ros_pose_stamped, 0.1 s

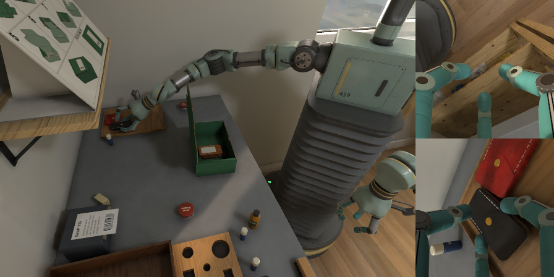R 402 -883 34, 46 -67 -58, -35 47 -81, 45, tips 0 -25 144, 30 12 146, -31 12 146. L 448 81 33, 5 -5 -100, 85 53 2, 39, tips 0 28 147, 24 -14 146, -24 -14 147. Base. Camera 977 -180 696, -67 -31 -67, -44 90 2
right_pose: {position: {x: 0.4023, y: -0.8826, z: 0.0338}, orientation: {x: -0.273, y: 0.847, z: -0.436, w: 0.134}}
right_gripper: {position: 0.0446}
right_thumb: {thumb_x: 0.0000, thumb_y: -0.0253, thumb_z: 0.1439}
right_index: {index_x: 0.0299, index_y: 0.0122, index_z: 0.1457}
right_middle: {middle_x: -0.0311, middle_y: 0.0122, middle_z: 0.1459}
left_pose: {position: {x: 0.4479, y: 0.0809, z: 0.0333}, orientation: {x: 0.483, y: 0.875, z: -0.009, w: 0.034}}
left_gripper: {position: 0.0393}
left_thumb: {thumb_x: 0.0000, thumb_y: 0.0277, thumb_z: 0.1469}
left_index: {index_x: 0.0241, index_y: -0.0138, index_z: 0.1463}
left_middle: {middle_x: -0.0237, middle_y: -0.0140, middle_z: 0.1467}
base: {forward: 0.0000, left: 0.0000, turn_left: 0.000}

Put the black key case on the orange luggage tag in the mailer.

right_pose: {position: {x: 0.4025, y: -0.8829, z: 0.0574}, orientation: {x: -0.273, y: 0.847, z: -0.435, w: 0.134}}
right_gripper: {position: 0.0300}
right_thumb: {thumb_x: 0.0000, thumb_y: -0.0255, thumb_z: 0.1436}
right_index: {index_x: 0.0161, index_y: 0.0090, index_z: 0.1423}
right_middle: {middle_x: -0.0173, middle_y: 0.0106, middle_z: 0.1422}
left_pose: {position: {x: 0.4478, y: 0.0809, z: 0.0333}, orientation: {x: 0.483, y: 0.875, z: -0.009, w: 0.035}}
left_gripper: {position: 0.0399}
left_thumb: {thumb_x: 0.0000, thumb_y: 0.0279, thumb_z: 0.1470}
left_index: {index_x: 0.0244, index_y: -0.0144, index_z: 0.1465}
left_middle: {middle_x: -0.0242, middle_y: -0.0139, middle_z: 0.1468}
base: {forward: -0.0001, left: -0.0001, turn_left: 0.000}
